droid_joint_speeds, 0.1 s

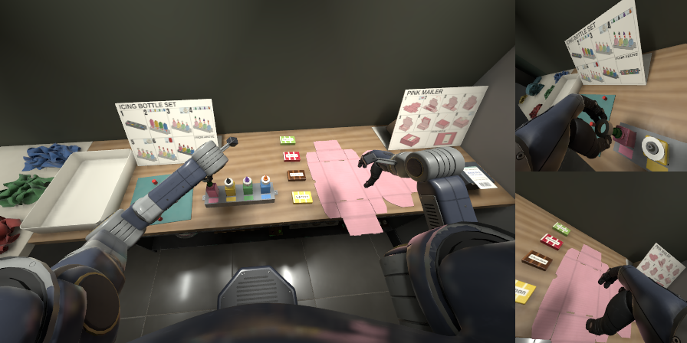R joints 97 50 -77 116 43 -81 19, 410 -403 217, 0 0 -100, 97 -26 0, 68, tips 15 5 125, 24 88 125, 6 89 125, -10 41 66, -21 39 60. L joints 31 46 -75 104 8 -115 90, 471 161 176, 0 0 -100, -69 -73 0, 26, tips 15 -26 124, 24 -67 125, 6 -67 125, -10 -43 56, -22 -42 51. Torso joints 720. Base. Camera 105 -8 710, 57 -4 -82, -7 -100 0

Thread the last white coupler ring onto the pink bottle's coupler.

[0.01, 0.00, 0.00, 0.00, 0.00, 0.01, -0.01, 0.29, 0.000, 0.000, 0.000, 0.000, 0.000, 0.000, 0.000, 0.000, 0.000, 0.000, 0.000, 0.000, 0.000, 0.000, 0.000, -0.06, 0.13, -0.28, -0.24, 0.23, 0.03, 0.69, 0.88, 0.000, 0.003, 0.009, 0.000, 0.000, 0.000, 0.000, 0.000, 0.000, 0.000, 0.000, 0.000, 0.000, 0.000, 0.000, 0.001, 0.000, 0.000, 0.00]
